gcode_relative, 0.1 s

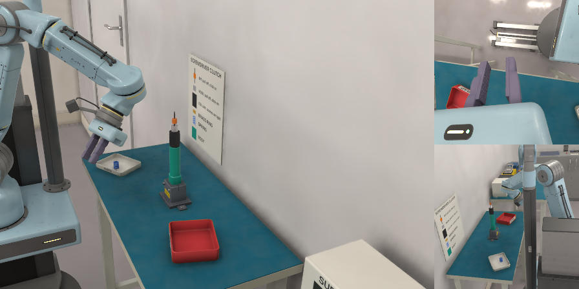R 336 230 202, 21 -60 -77, -96 -29 -3, 24. Base. Camera 1323 72 669, -81 42 -41, 44 90 3

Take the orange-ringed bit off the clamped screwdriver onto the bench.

G91 G1 X-16.4 Y-1.0 Z-1.4 A-0.7 B0.3 C-8.9 S24.4
